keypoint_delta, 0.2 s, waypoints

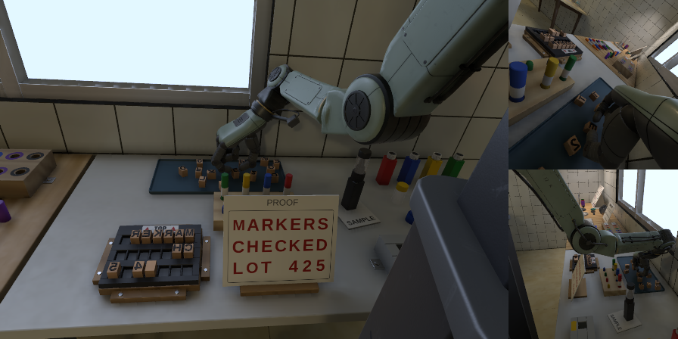R -17 451 694, 0 100 0, -96 0 -30, 9, tips 22 37 129, 23 76 131, 8 53 80, -13 49 72. Base. Camera 470, 4 54 84, 100 -8 0

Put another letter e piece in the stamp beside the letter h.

R500494500504500502495500499t500499500i500500500m500499509r500499506 B500500500
